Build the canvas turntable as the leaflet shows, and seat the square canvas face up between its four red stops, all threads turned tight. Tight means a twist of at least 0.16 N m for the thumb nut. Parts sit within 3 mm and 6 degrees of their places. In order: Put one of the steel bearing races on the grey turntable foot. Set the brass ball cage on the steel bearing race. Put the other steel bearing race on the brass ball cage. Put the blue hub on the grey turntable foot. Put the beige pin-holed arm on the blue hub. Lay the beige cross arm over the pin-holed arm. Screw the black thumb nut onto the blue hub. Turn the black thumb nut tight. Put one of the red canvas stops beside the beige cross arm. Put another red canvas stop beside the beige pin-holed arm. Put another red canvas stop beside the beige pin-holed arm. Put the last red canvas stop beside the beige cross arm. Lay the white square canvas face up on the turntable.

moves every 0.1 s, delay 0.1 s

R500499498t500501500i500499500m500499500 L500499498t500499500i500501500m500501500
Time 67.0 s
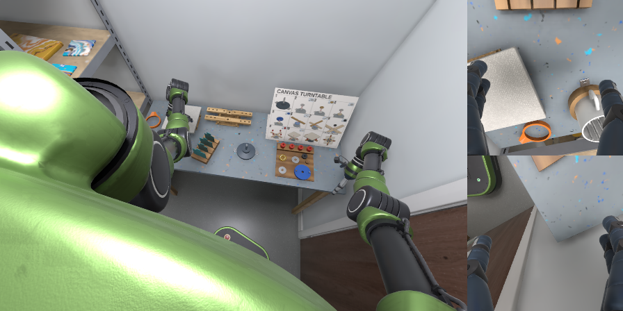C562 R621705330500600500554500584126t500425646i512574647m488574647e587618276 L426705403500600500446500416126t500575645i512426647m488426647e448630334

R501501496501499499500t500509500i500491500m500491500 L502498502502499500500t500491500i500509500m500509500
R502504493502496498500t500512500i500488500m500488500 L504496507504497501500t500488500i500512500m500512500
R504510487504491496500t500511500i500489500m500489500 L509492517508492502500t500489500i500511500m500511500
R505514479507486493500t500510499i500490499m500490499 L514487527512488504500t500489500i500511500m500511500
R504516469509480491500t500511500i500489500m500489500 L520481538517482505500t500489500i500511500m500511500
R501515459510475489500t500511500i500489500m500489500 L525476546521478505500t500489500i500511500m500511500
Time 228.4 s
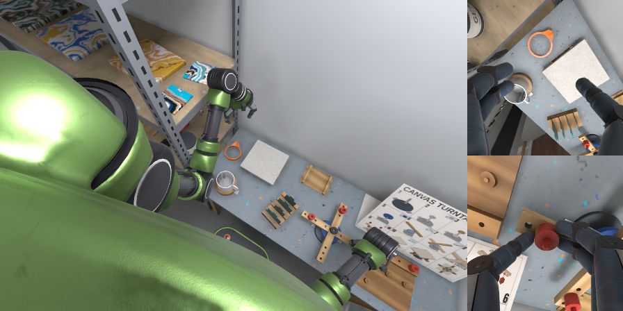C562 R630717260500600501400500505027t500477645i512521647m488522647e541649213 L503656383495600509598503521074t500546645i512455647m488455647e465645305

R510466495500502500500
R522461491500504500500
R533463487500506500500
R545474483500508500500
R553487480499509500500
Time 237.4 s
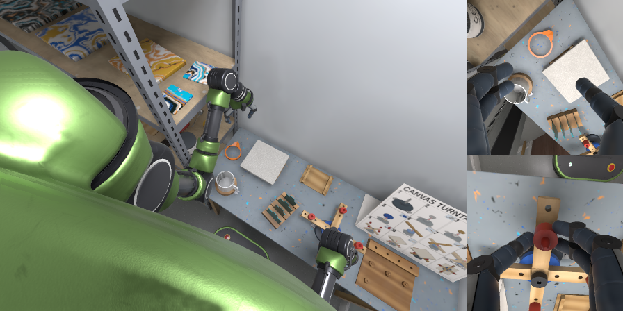C562 R592712254500600501408500540020t500480645i512517647m488517646e530643188 L503656383495600509598503521074t500546645i512455647m488455647e465645305

R499506499
R500506499
R500506499
R500506499
R500506499
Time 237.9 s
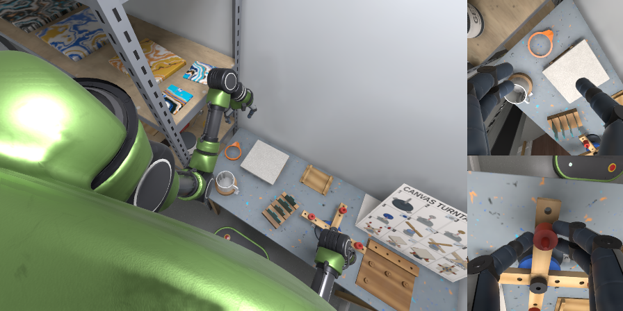C562 R592715254500600501408500540020t500480645i512517647m488517646e531643189 L503656383495600509598503521074t500546645i512455647m488455647e465645305

R500506499
R500505499
R499503499
hold
hold
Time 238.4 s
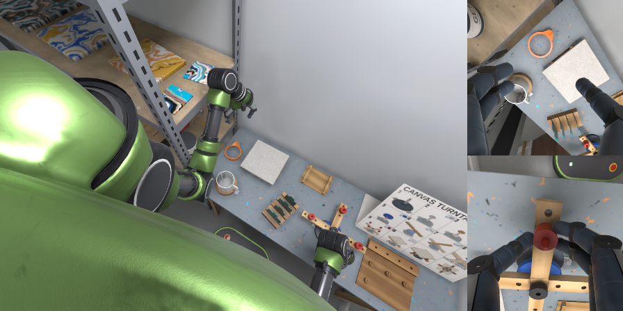C562 R592717254500600501408500540020t500480645i512517647m488517646e531643189 L503656383495600509598503521074t500546645i512455647m488455647e465645305

hold
R500500499
hold
R501500498
R501500498
R502500498
R502500498
hold
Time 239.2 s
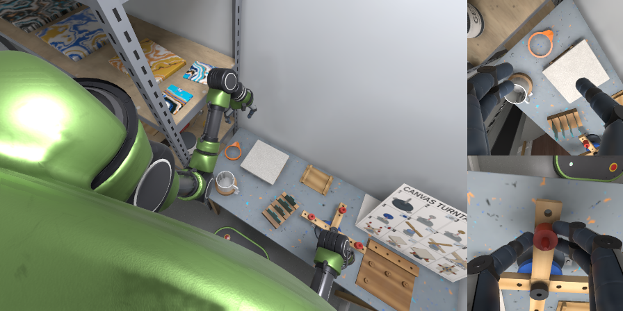C562 R592717253500600501408500540020t500480645i512517647m488517646e530643189 L503656383495600509598503521074t500546645i512455647m488455647e465645305

hold
hold
Rt500505499i500496499m500497499 L502506500t500505500i500496500m500496500
Rt500502500i500499500m500499500 L506514502500499500500t500506500i500495500m500495500
Rt500499500i500501500m500501500 L512528505499497499500t500505500
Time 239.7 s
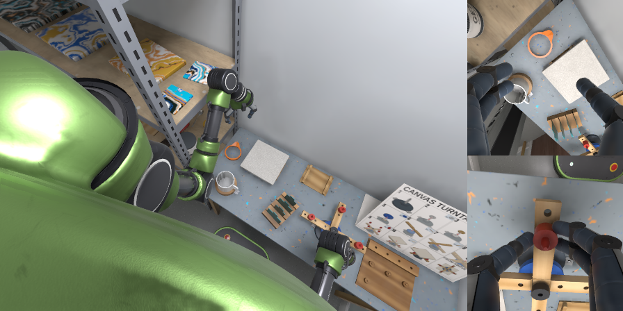C562 R593717253500600501408500540020t500480645i512517647m488517646e530643189 L503657384496600509598503521077t500548646i512453647m488453647e465645305

R500499499t500498500i500502500m500502500 L517539507498496499500
R500494499t500497500i500503500m500503500 L521550509498495499500
R500489500t500496500i500504500m500504500 L523555510498495498500
R500481506500499500500t500487500i500514500m500514500 L524558511499495498500
R499477516500497500500t500480501i500521500m500521500 L524559511499495498500
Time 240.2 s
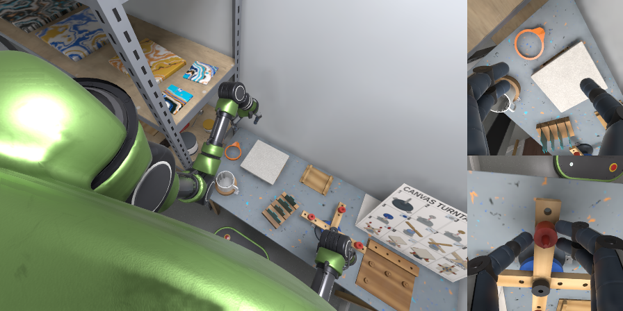C562 R593715253500600501408500540029t500475645i512521647m488521647e530643189 L511675387496600505596502527084t500551645i512450647m488450647e466646303

R499478532500493500500t500480501i500522500m500522500 L525559511499495498500
R497484546500491500500t500487500 L525559511499495498500
R495488558500489501500 L525559511499495498500
R491491563500488501500 L525559512498494498500
R486492565500487501500 L524556511499495498500
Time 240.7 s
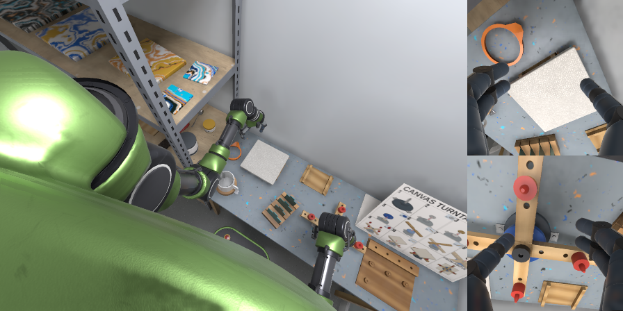C562 R592708270500600500404500530073t500454646i512544647m488544647e538646195 L522701392498600502594501534084t500551645i512450647m488450647e469644306

R481492564500487500500 L522552510499495498500
R477492562501488500500 L516540507
R473493560501488500500 L512528505500497499500
R469494558501489501500 L506515502
R465495557500489501500 L503506500500499499500
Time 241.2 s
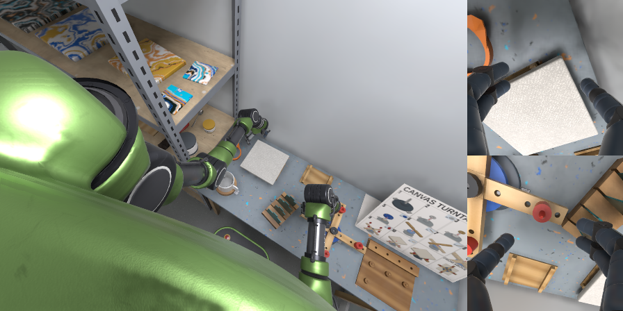C562 R583705297500600500401500512074t500454645i512544647m488544647e548650212 L530719396499600500592501540084t500551645i512450647m488450647e475640314

R462496555500489501500
R459498552500489500500
R456501549501489500500 L499499499
R454505546501489500500
R453513542501489501500
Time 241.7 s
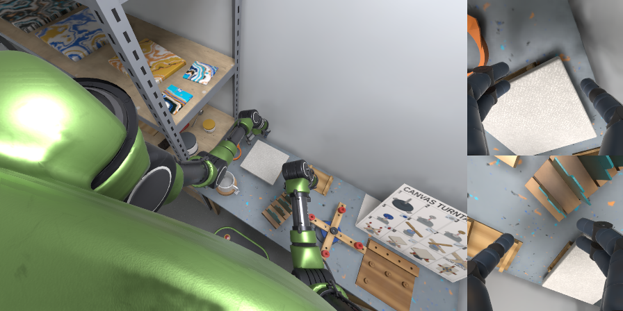C562 R567705320500600500400500495074t500454645i512544647m488544647e549649231 L530720396500600500592500540084t500551645i512450647m488450647e476640315

R454522537500490501500
R458531531500492501500
R463535525501493500500 L500499499
R472531517501495500500
R480523511501496500500
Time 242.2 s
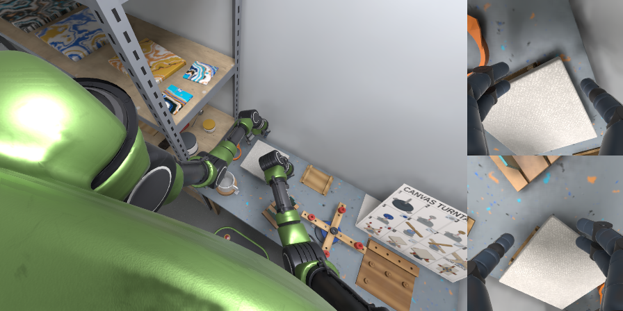C562 R549716335500600499402500482074t500454645i512544647m488544647e545645246 L530721396500600500592500540084t500551645i512450647m488450647e476640315

R489513505
hold
hold
hold
hold
hold
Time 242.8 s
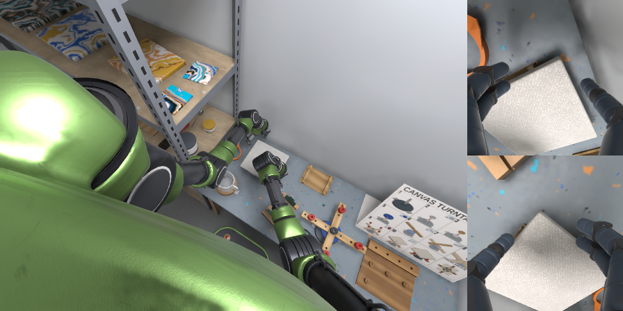C562 R545721337500600500402500480074t500454645i512544647m488544647e543644251 L530720396500600500592500540084t500551645i512450647m488450647e476640315

R501499499
hold
R501499498
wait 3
R500502499 L500502498
R501507499 L500507498
R501513499500500501500 L500514498
R501519499 L500519498
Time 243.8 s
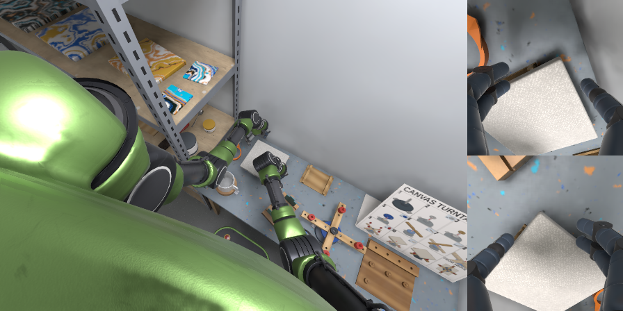C562 R545721337500600500402500480074t500454645i512544647m488544647e543644251 L530721396500600500592500540084t500551645i512450647m488450647e476640315

R500521499 L500521497
R500521499501499500500 L500520498501499500500
R500515499 L500515499
R500510499 L500510499
R500504499 L500504498
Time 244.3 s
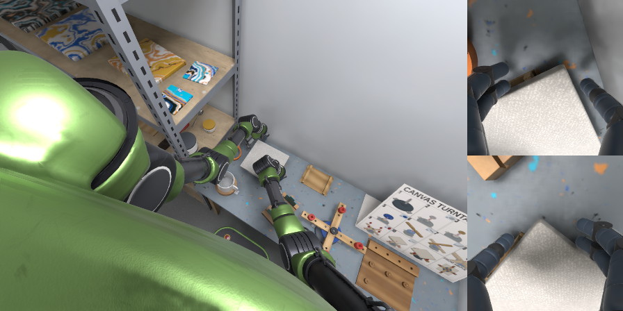C562 R546730337500600500402500479074t500454645i512544647m488544647e543642253 L530730395500600500591500541084t500551645i512450647m488450647e478638318

hold
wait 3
Rt500504500i500496500m500496500 Lt500496500i500503500m500503500
Rt500505500m500495500 Lt500495500i500504500m500504500
Rt500505500i500496500m500495500 Lt500495500
Rt500505500i500495500m500495500 Lt500495500i500504500m500504500
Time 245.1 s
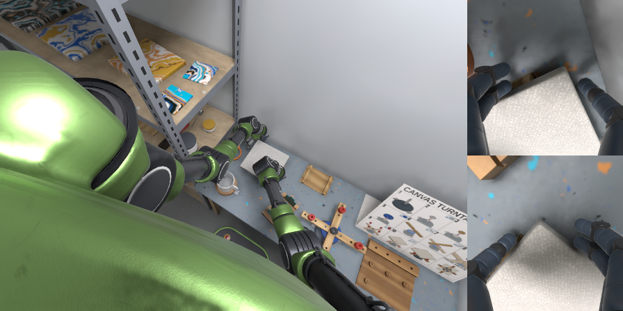C562 R546731337500600500402500479067t500457645i512542647m488541647e542642254 L530731395500600500591500541078t500548645i512453647m488453647e478637319

Rt500505500i500495500m500495500 Lt500495500i500504500m500504500
Rt500505500i500495500m500495500 Lt500495500i500504500m500504500
Rt500505500i500495500m500499500 Lt500495500i500505500m500505500
Rt500500501i500495500m500501500 Lt500501500i500505500m500505500
Rt500499500i500494500 Lt500501500i500505500m500500499
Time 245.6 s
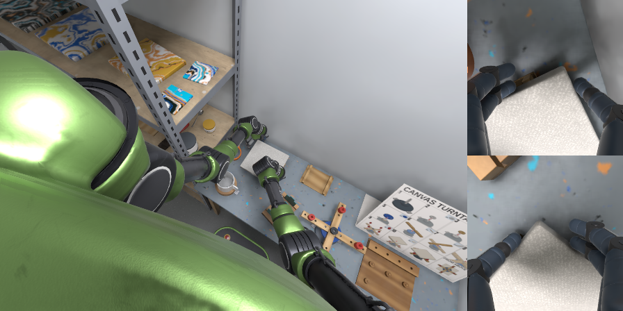C562 R546731337500600500402500479057t500463646i512535647m488538647e542642254 L530731395500600501591500541067t500542646i512458647m488457647e478637319

Ri500494500 Li500505500m500499500
Ri500494500 Li500505500
Ri500494500 Li500505500
Ri500494500 Li500505500
Ri500494500 Li500505500
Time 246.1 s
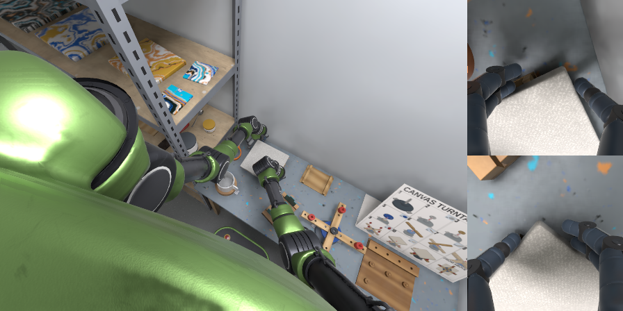C562 R546731337500600500402500479054t500462646i512527647m488538647e543642254 L530731395500600500591500541066t500544646i512465647m488457647e478637319

Ri500494500 Li500506500
Ri500494500 Li500506500
Ri500494500 Li500506500
Ri500494500 Li500506500
Ri500494499 Li500506500
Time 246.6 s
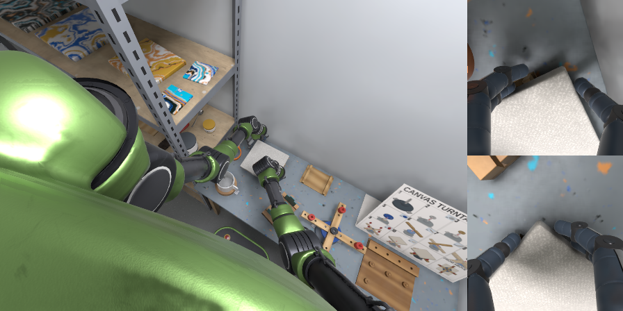C562 R546731337500600500402500479050t500461646i512518647m488538647e543642254 L530731395500600500591500541062t500544646i512473647m488457647e478637319

Ri500494499 Li500506500
Ri500494500 Li500506500
Rt500501500i500499500m500499500 Li500506500
Rt500506499i500497498m500496499 Li500506500
Rt500512498i500494497m500492499 Li500506500
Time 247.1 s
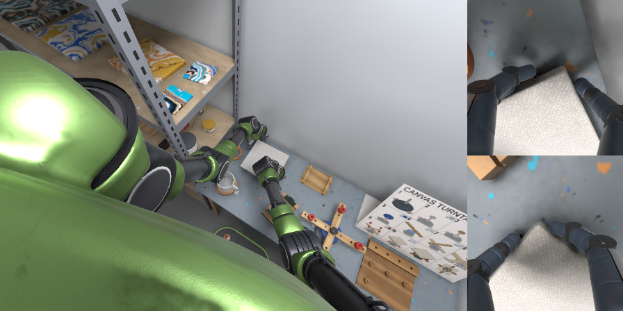C562 R546731337500600500402500479047t500461646i512513647m488538647e543642254 L530731395500600500591500541057t500544646i512482647m488457647e478637319

Rt500514498i500491496m500490499 Li500506500
Rt500511498m500491499 Li500506500
Rt500511498i500489497m500489499 Li500506500
Rt500511498i500490497m500489498 Li500506500
Ri500491498 Lm500500499
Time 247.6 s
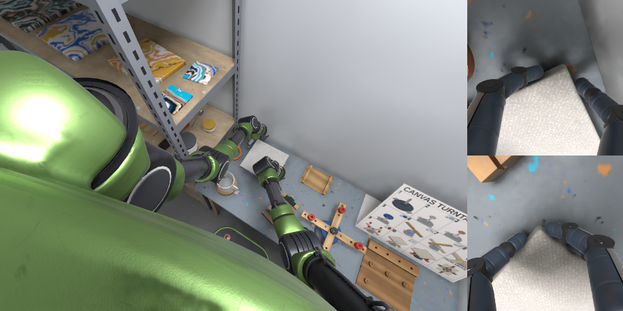C562 R546731336500600500402500479031t500471644i512507645m488530646e543642254 L530731396500600501591500541055t500545646i512490647m488456647e478637319

Rt500511498i500492498m500491498 Lt500494500i500503498m500504500
Ri500492498 Lt500488499i500506496m500508499
Rm500491499 Lt500483498i500508495m500511499
Rt500510498i500491497
Li500509496m500512499
L501500496499500500500
hold
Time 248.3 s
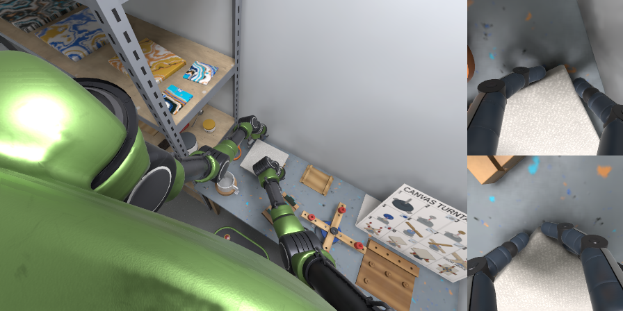C562 R546731336500600500402500479026t500472645i512504646m488528646e543642254 L530731396500600501591500541050t500541645i512492646m488458646e478637319

hold
L501500495
hold
R499497502 L501498495
R499495502 L501496495
R499490502 L501492495
R499485502 L501487495
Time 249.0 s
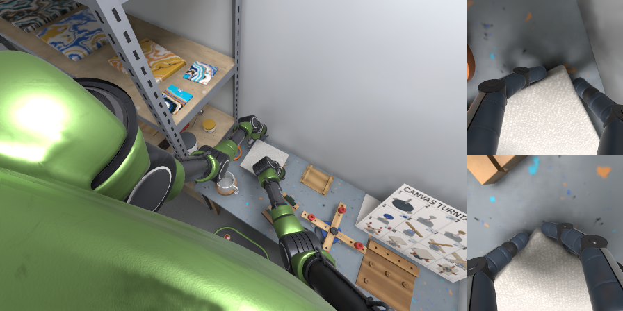C562 R546731336500600500402500479026t500472645i512504646m488527646e543643253 L530731396500600501591500541049t500541645i512492646m488458646e478637319

R499477501 L501479494
R500470499 L502472492
R502461495 L504463488
R504452489 L506454482
R508447480 L510449473
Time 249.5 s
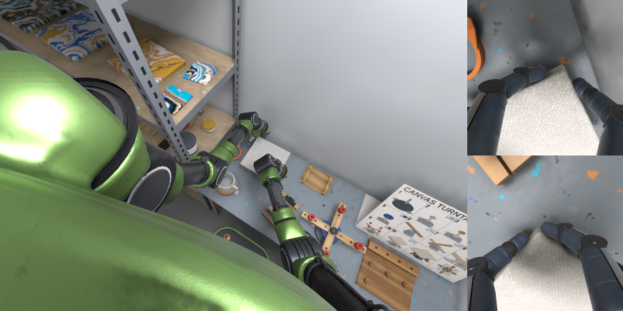C562 R546722335500600500402500479026t500472645i512504646m488527646e543644249 L530722395500600501591500541048t500541645i512493646m488458646e476640314

R511446471 L513448464
R515452462t500511497i500494497 L517454455
R518461453500501500500 L520462447
R520472448 L523473442499501500500
R520481446 L524483440i500507497
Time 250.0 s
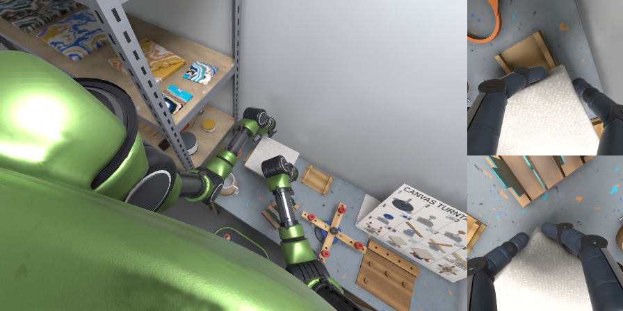C562 R551702322500600500402500480026t500472645i512504646m488527646e547649233 L535702382500600501591499541048t500541645i512493646m488458646e472645302

R518489453m500491497 L521490446
R514494464 L516496457
R508497478501500500500 L510498471
R503498490 L505500483
hold
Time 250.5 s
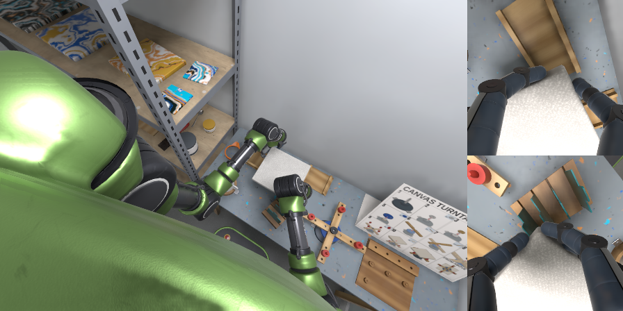C562 R558698304500600500402500480026t500472645i512504646m488527646e549650215 L543697364500600501592500540048t500541645i512493646m488458646e469648293

L501500495
L501500496499500500500
hold
R499498502 B500499500
B499494500
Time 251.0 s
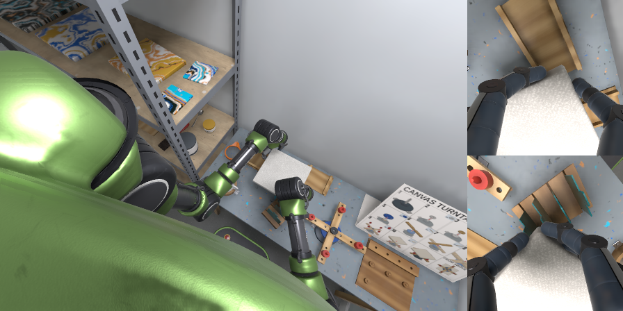C562 R558698302500600500402500481026t500472645i512504646m488527646e550650213 L543697363500600501592500540048t500541645i512493646m488458646e469648292

B497484500
B494471500
B492459500
B490450500
B489443500
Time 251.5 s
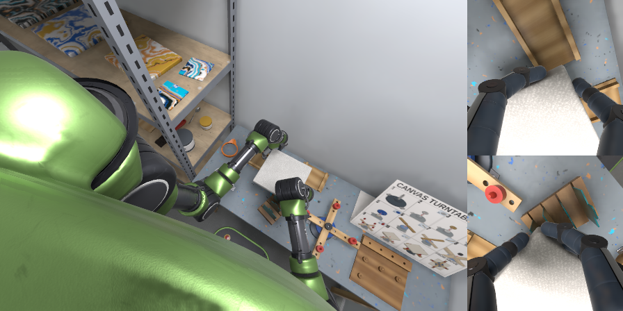C562 R560697301500600499402500481026t500472645i512504646m488527646e552650211 L545698361500600500592500540048t500541645i512493646m488458646e471648289

Li500507498 B487438500
B487435501
B487435501
B488438500
B489444500
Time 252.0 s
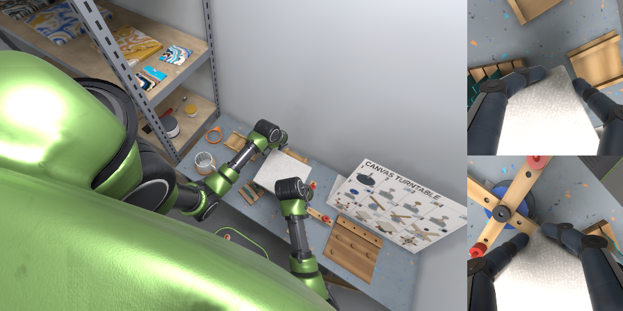C562 R558698302500600500402500481026t500472645i512504646m488527646e549650214 L543697363499600501592500540048t500541645i512493646m488458646e469648292

B490451500
B492460500
B494470500
B497482500
hold
